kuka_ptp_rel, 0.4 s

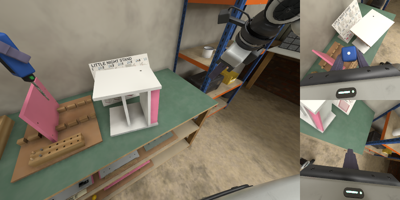R joints 92 72 -62 121 80 -103 13, 458 -363 357, 46 -14 -88, 42 -84 35, 0. L joints 96 53 -52 90 92 -98 4, 546 263 462, 46 -33 -82, -59 -81 0, 42. Torso joints 391. Base. Head -15 43. Camera 150 -20 585, 70 -19 -69, -26 -97 0

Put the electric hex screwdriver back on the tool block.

R: PTP_REL {A1 0.06, A2 -0.10, A3 0.01, A4 0.05, A5 0.00, A6 -0.11, A7 0.11}
L: PTP_REL {A1 -8.92, A2 13.59, A3 2.24, A4 5.57, A5 -0.06, A6 5.54, A7 -2.39}
L: GRIP(31.7)
